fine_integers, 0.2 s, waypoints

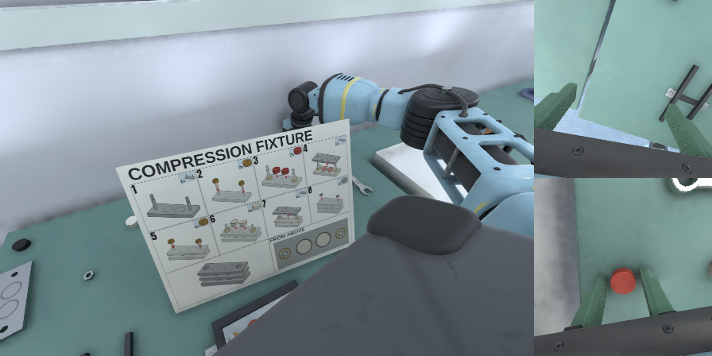R 591 -451 12, 0 -1 -100, -99 -15 0, 41. L 339 371 173, 0 0 -100, 0 -100 0, 110. Base. Head -34 46. Camera 186 -45 477, 57 -39 -72, -56 -83 0
59068,-45105,1241,23737,-20456,77,4127,33898,37113,17337,31402,-2,17,11000,0,0,0,-5987,8076

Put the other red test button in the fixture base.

59083,-45087,1270,23788,-20435,176,4410,33891,37108,17369,31412,12,-4,11000,52,-36,-1,-5987,8076
